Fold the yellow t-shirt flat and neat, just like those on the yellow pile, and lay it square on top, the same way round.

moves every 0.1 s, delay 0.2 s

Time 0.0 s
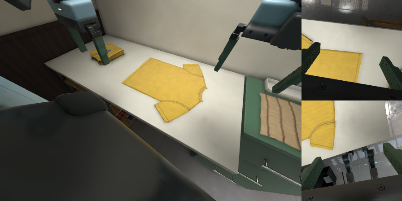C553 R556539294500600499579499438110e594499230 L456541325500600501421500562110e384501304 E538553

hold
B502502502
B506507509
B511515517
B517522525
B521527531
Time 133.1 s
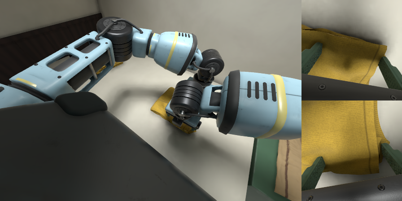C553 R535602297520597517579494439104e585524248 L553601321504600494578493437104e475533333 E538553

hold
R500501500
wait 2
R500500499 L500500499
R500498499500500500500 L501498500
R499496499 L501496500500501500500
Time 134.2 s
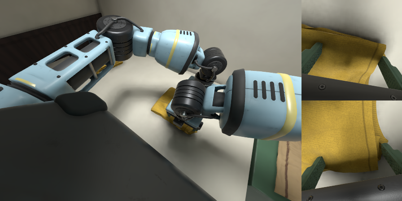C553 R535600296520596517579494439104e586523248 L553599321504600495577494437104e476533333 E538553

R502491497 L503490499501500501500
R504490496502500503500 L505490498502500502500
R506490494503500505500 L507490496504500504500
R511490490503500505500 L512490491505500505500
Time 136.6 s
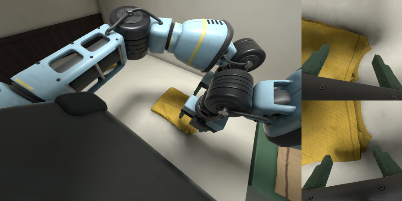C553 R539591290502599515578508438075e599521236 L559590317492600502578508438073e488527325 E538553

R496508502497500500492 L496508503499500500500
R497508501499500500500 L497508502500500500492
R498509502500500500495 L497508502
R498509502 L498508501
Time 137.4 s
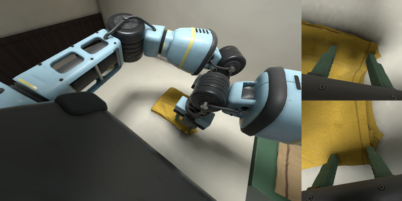C553 R536598293500600508578505438054e595527241 L556597320492600500578506438056e484531328 E538553

R500505500 L500504500
R500503500 L500502500500500499497
R500501500
L500500500
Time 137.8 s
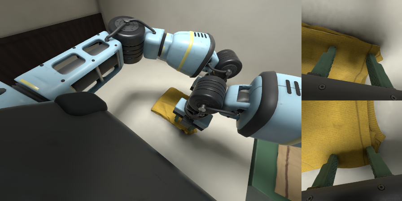C553 R536601293500600509578505438054e595528242 L556599320492600500578506438055e484532328 E538553

hold
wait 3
R500502500 L500502500
R500503500 L500504500
R500504500 L500504500
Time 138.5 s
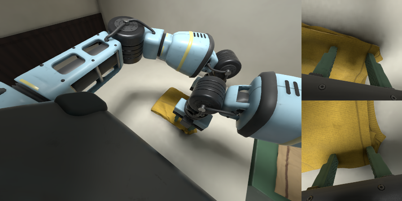C553 R536601293500600509578505438054e595528242 L556600320493600500578505438053e484532328 E538553

R500504501 L500504500
R500504501 L499504500
R500503500 L499505500
R500503500 L500505500
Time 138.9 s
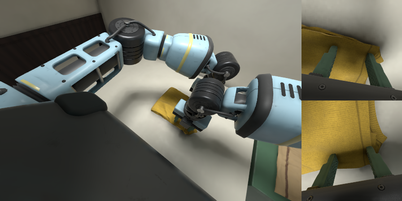C553 R536603293500600508578505438054e594529242 L556601320493600500578505438053e484533328 E538553

R500503501 L500504500
R500503501
L499504500
hold
R500503500
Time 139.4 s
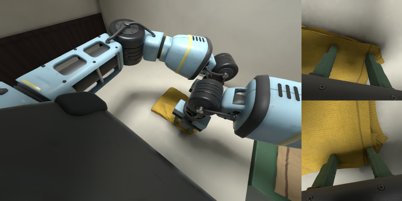C552 R536604293500600508578505438054e594530243 L555602320493600500578505438053e484534329 E538553

L500504500
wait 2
R500503501500500500492 L499504500500500501492
hold
R500504501500500501492 L500504500500500501492
R501503500500500501492 L500504500500500501492
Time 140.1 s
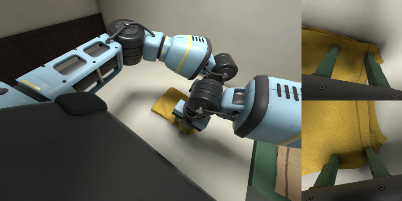C552 R535604293501600508578505438046e594530243 L555602320494600499578505438045e484534329 E538553

R501503500500500500492 L499504500500500501492
R500504501500500500492 L499504501500500501492
R499503501500500500492 L499504501500500501492
R500503501500500501492 L499504501500500501492
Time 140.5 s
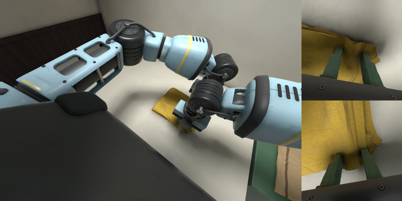C552 R536604293501600508578505438031e594530243 L556602320493600499578505438030e484534329 E538553

R500503501500500501492 L499504501500500501492
R500504500500500500492 L499504501500500501492
R499504500500500500492 L499504500500500500492
R500503501500500500493 L500504500500500500493
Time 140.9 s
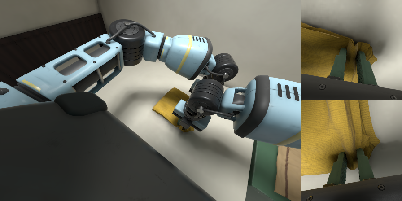C552 R536604293500600508578505438016e594530243 L555602320493600499578505438017e484534329 E538553

R500503501500500500495 L500504501500500501494
R500504500500499500496
R500504500 L499504501500500500495
hold
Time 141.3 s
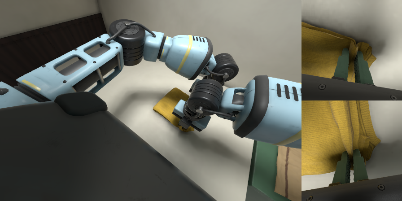C552 R536604293501600508578505438007e594530243 L556602320493600499578505438012e484534328 E538553

L500504501
R500504500500500501497
L500504500500500501496
hold
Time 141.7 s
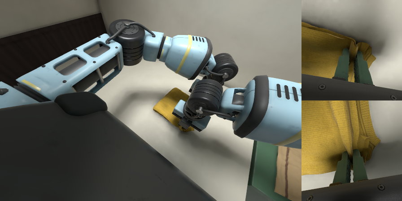C552 R536604293500600509579505439006e594530243 L555602320493600499578505438010e484534329 E538553

hold
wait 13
R500501500 L500502501
R500498500 L500499501
R500495501 L499496502
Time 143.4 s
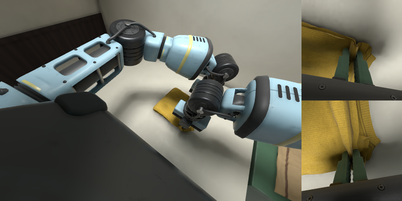C552 R536604293500600509579505438006e595530243 L555602320492600499578505438010e485534328 E538553

R499491501 L499492502
R499488501 L499489502
R498486501500500499500 L499487502500500499500
R498485501499500498500 L499485502499500499500
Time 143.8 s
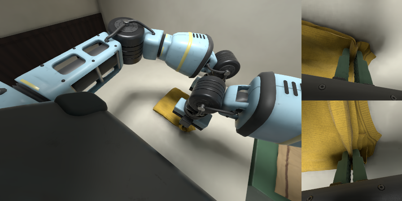C553 R535601293500600509579506439006e594529242 L555599320492600499578506438010e484533328 E538553

R497484502 L498484503499500498500
R497484502498500498500 L497484503498500498500
R497484503 L496484503498500498500
R496485503499500498500 L497485503
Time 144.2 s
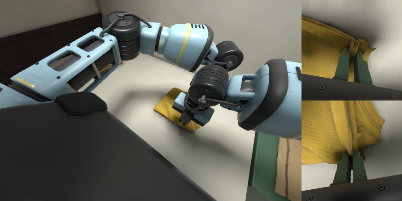C553 R534594294502600507579503439006e593525243 L554593321495600498578503438010e482530329 E538553

R497488502 L498488502499500499500
R498494501 L499493501
R500498500499500500500
L500500500
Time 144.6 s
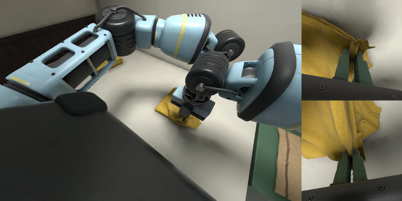C553 R533588295504600506579500438006e590522244 L553587322497600496578500438010e479527331 E538553

R500500500500500500500
hold
R500503499 L500503499
R502508499501500501500 L502507498501500500500
R503512498 L503511497501500501500
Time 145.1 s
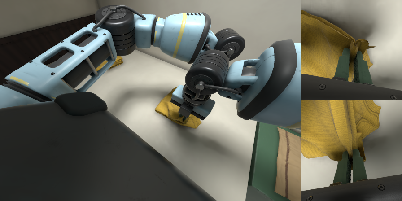C553 R533588295504600505579500438006e590521244 L553587322497600496578500438010e478527331 E538553

R504514497502500502500 L504514496501500502500
R503515498502500502500 L504515497502500502500
R503515498502500502500 L503514498502500502500
R502514498501500502500e505506497 L502514498
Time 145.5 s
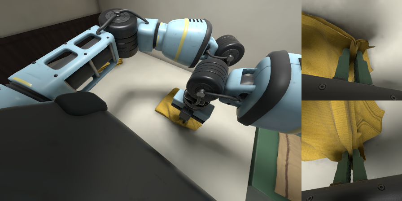C553 R534592294503600507579502438006e592524243 L554591321495600497578502438010e480529330 E538553

R502513499e502504499 L502513498501500500500
R501512499 L501511499
R501510499 L501510499
R501508499 L501509499
